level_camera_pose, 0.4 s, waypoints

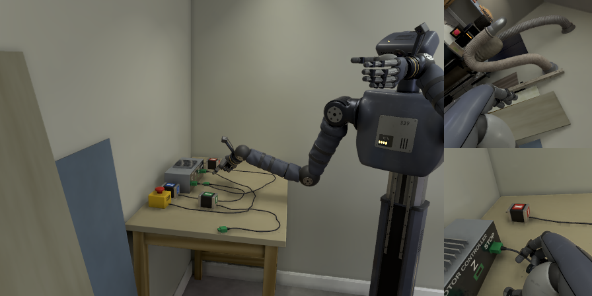R -19 545 1738, -69 71 15, 22 0 98, 26, tips 14 19 124, 15 76 125, 6 44 73, -10 42 63, -22 40 57. L 358 7 961, -100 -2 7, 7 -14 99, 96, tips 15 12 123, 21 -106 124, 4 -106 125, -13 -107 122, -28 -104 102. Base. Camera 614, 1 24 97, 100 -2 0
R495636684431571515522500598026t500500500i500500500m500500500r500500500l500500500 L589502490400498507507486599096t500500500i500500500m500500500r500500500l500500500 B500500500

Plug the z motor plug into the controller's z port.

R497640675429570511516501599026r500499501l501500502
